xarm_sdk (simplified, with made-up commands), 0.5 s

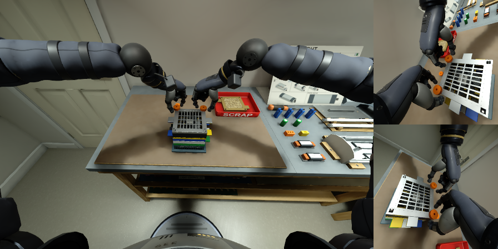R 503 -65 153, 0 0 -100, 41 91 0, 22, tips 15 21 124, 15 72 125, 6 44 74, -10 40 66, -22 39 60. L 507 38 151, 0 0 -100, -72 70 0, 21, tips 15 -21 125, 16 -72 125, 6 -43 74, -10 -40 66, -22 -39 59. Base. Head 0 48. Camera 129 0 466, 67 0 -74, 0 -100 0
right.set_servo_cartesian([502.9, -64.7, 153.0, 179.9, 0.1, 156.0])
right.set_gripper_position(191)
right.move_thumb(14.8, 21.5, 124.3)
right.move_index(15.4, 72.4, 125.4)
right.move_middle(6.5, 43.6, 73.8)
right.move_ring(-9.8, 40.0, 65.6)
right.move_little(-21.5, 38.6, 59.6)
left.set_servo_cartesian([507.0, 37.9, 151.2, 179.8, 0.1, -134.3])
left.set_gripper_position(189)
left.move_thumb(15.4, -21.4, 124.7)
left.move_index(15.5, -72.3, 125.4)
left.move_middle(6.4, -43.4, 74.1)
left.move_ring(-9.8, -39.8, 66.1)
left.move_little(-21.5, -39.2, 59.3)
base.move(0.0, 0.0, 0.0)
head.move(-0.1, 48.0)

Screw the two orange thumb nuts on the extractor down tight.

right.set_servo_cartesian([503.2, -65.2, 152.0, 180.0, 0.4, 211.8])
right.set_gripper_position(187)
right.move_thumb(15.0, 21.8, 124.5)
right.move_index(15.2, 71.7, 125.3)
right.move_middle(6.5, 43.6, 74.0)
right.move_ring(-9.8, 40.1, 65.2)
right.move_little(-21.2, 38.8, 59.0)
left.set_servo_cartesian([507.8, 37.2, 151.5, 179.8, 0.0, -78.6])
left.set_gripper_position(191)
left.move_thumb(15.9, -20.9, 124.7)
left.move_index(15.5, -71.4, 125.4)
left.move_middle(6.7, -43.9, 73.7)
left.move_little(-21.3, -39.3, 59.4)
